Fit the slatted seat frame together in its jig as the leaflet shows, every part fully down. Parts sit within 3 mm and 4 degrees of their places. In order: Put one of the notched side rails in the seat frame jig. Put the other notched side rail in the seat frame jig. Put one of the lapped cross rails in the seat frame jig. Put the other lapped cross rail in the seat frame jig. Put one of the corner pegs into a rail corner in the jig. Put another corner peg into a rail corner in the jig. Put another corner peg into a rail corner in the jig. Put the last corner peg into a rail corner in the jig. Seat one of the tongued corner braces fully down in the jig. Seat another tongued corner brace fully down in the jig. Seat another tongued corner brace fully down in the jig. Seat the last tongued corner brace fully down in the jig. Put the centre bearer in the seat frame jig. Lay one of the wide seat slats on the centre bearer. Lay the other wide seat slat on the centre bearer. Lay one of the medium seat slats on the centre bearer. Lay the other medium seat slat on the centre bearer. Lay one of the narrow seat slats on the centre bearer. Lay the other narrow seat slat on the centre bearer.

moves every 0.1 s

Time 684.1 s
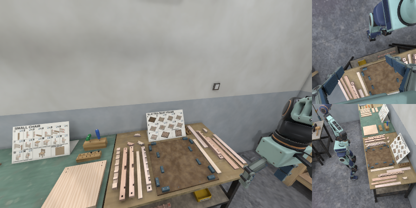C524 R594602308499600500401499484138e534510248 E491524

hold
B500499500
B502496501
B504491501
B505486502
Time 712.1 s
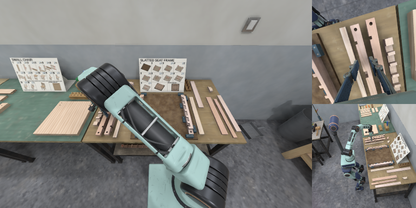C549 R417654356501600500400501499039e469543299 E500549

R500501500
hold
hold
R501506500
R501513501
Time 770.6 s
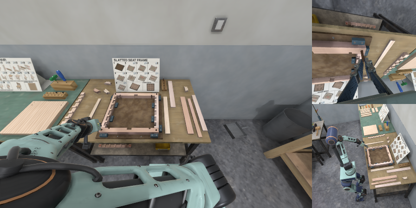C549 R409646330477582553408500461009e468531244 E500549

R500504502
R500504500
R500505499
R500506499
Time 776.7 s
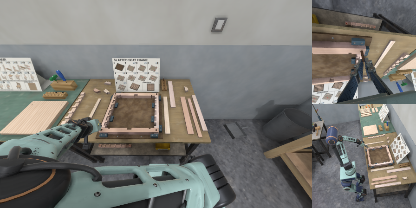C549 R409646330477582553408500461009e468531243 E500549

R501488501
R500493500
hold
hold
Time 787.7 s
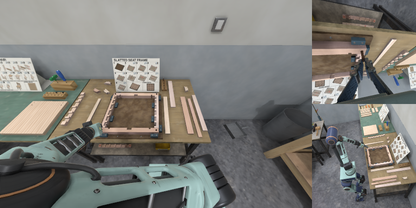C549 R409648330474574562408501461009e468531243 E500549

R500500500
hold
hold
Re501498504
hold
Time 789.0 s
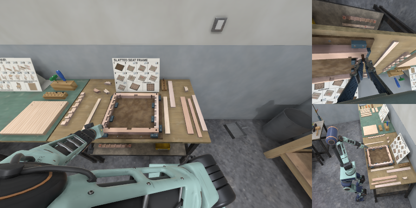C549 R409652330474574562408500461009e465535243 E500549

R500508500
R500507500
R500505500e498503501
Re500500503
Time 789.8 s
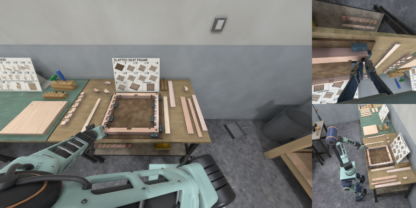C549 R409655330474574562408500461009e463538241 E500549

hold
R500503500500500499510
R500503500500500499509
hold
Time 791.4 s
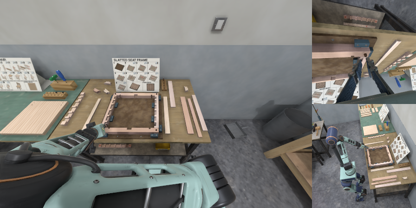C549 R412652331475574562408501461018e466533244 E500549

R502506501e495508491
Re497506496
hold
hold
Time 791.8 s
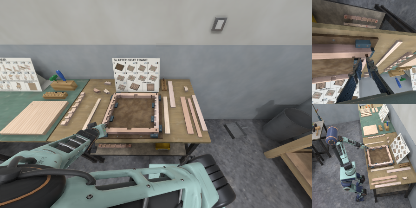C549 R412653332474574562408501461018e465535242 E500549

R501493501e507488513
R504485504498500499500
R514483513494500498500e524468544
R524487522490499496500e530469557
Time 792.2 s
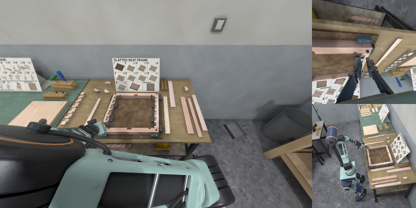C549 R415648334476577559408501461018e471526253 E500549

R529491526488499495504e536472565
R531494528488499495500e538479564
R532497529488499495500e538487559
R535498531488498495500e536492552
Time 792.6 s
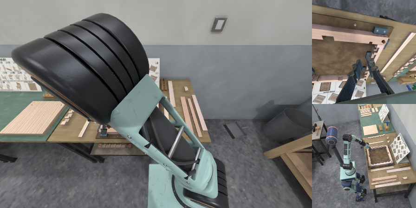C549 R426645344481586547408501460022e486517279 E500549

R540498533489498496500e535495544
R542499535491499497500e534498539
R543500535493499497500e533500536
R544500535495499498500e532501530
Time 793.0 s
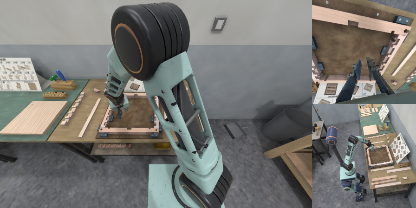C549 R445645360486594532409501458022e500516296 E500549

R544500534497499499500
R545501533
R544501533501500500500
R544501533502500501500
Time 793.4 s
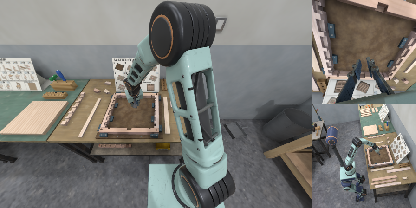C549 R464645375486594530410500457022e512516305 E500549

R544501532502500501500
R544500533503500501500
R543500532503500501500
R544501532503500501500
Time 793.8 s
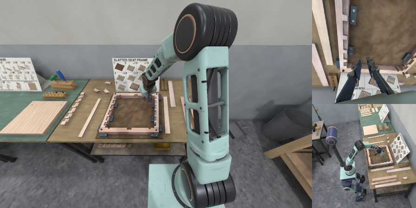C549 R482645389484593533410500457022e525518312 E500549

R544501532503500501500
R544500533503500501500
R543501533503500501500
R542501535504501502500
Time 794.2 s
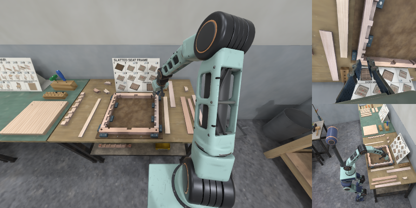C549 R501645404482591537410500456022e539523318 E500549

R539502537505501502500
R536502540505500502500
R532502543506500503500
R528503547507500503500
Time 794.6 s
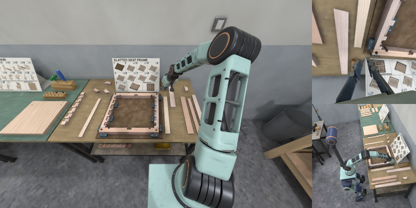C549 R516646421479588543410500457022e552531325 E500549

R522504549508500503500
R514504550509500503500
R508504550509500504500
R504504549509501504500
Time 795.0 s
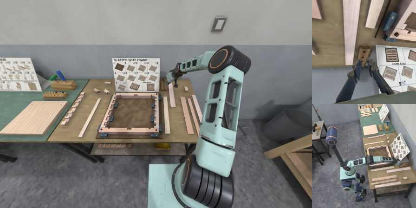C549 R523648443474581552410500456022e560546333 E500549

R502505549509501503500
R495504548508500503500
R491504547507500503500
R488504541506500502500
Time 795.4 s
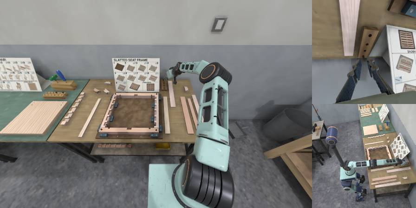C549 R522649464471574560410499457022e558565342 E500549

R486504534504500501500
R487502525503501501500
R490502518
R494501510502500500500
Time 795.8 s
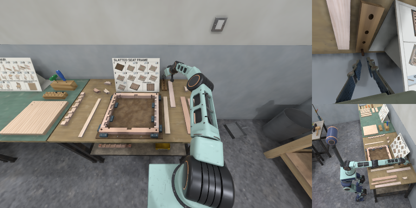C549 R518651475470572563410499457022e550579347 E500549

hold
hold
hold
hold
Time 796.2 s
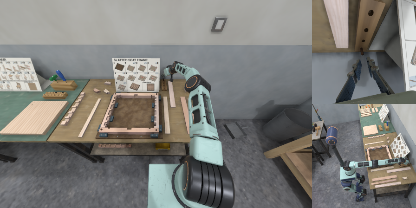C549 R517651476470571564410500457022e549580347 E500549

hold
R500507500500501500500
R500513500
R499515500
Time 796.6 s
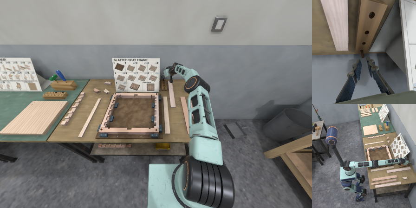C549 R517654476470571564409500458022e548582347 E500549

R499510500
R499505499
hold
R501500500
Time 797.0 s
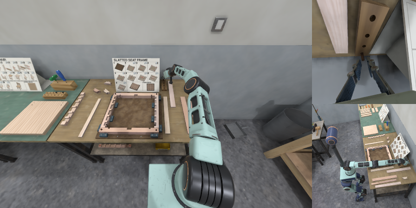C549 R517656476470571564409500458022e548583347 E500549

R501500500500500500478
R500500500
hold
hold
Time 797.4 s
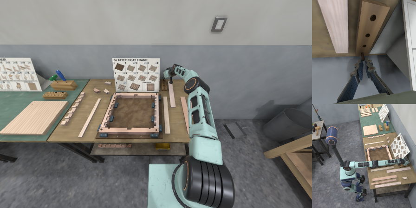C549 R517656476470571564409500458009e548583347 E500549

hold
hold
hold
hold
R500490500
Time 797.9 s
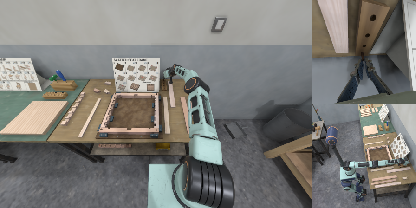C549 R517656476470571564409500458008e548583347 E500549

R500478499
R501465491500499500500
R503460481499497499500
R505468465498494498500
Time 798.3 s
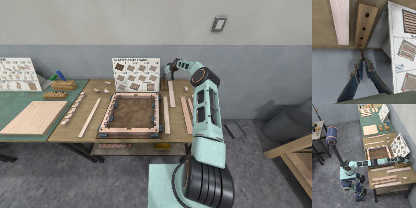C549 R518641471470571563410501456008e553570344 E500549

R504483452496491498500e535456476
R502495446496490498500
R500499446496488498500
R496501447496488498500
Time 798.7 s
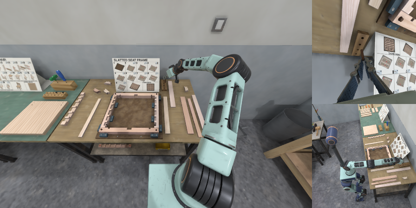C549 R519639451464574557417502445008e567552334 E500549

R494500449496488499500
R493500449497487499500
R493501450497487499500
R492501450497487499500
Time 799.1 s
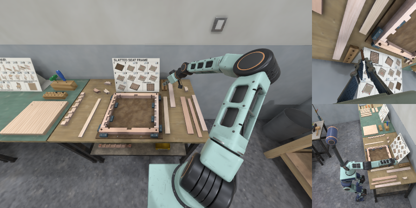C549 R516639426457578546429502429008e576544323 E500549

R491500451497487500500
R491500452498487500500
R491500452498487500500
R491500451498487501500
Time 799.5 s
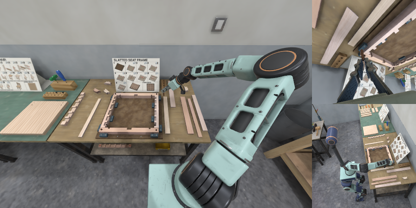C549 R513639405450579535443501418008e584540314 E500549

R491500451499488501500
R491500451499487501500
R490500452499487501500
R491500452499487502500
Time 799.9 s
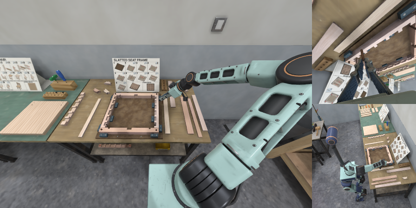C549 R510639383444579525458500409008e591538305 E500549

R491500452499487503500
R491500452500488503500
R491500452500488503500
R491499452500488503500e520511480
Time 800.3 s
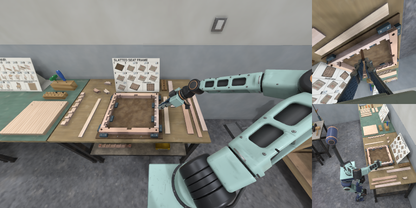C549 R507639362437577515475499403008e599539296 E500549

R491500453500488503500e519513481
R491500453500488504500e517512481
R491501453501488504500e516513481
R492503456501489504500
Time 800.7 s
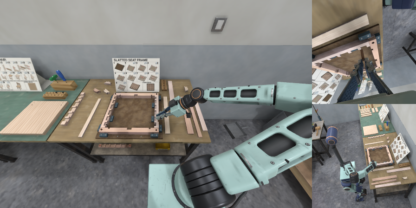C549 R504639344433574506490499401008e606544287 E500549

R493505460500490504500
R495508472500493503500
R498509485500496501500
R499506495
